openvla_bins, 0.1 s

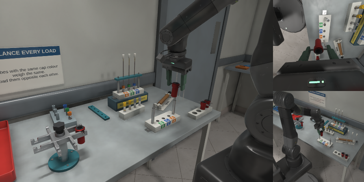R 167 -26 723, 9 86 51, -68 -32 66, 57. Camera 443, 3 -93 -36

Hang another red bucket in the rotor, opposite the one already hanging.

111 130 118 128 125 137 110
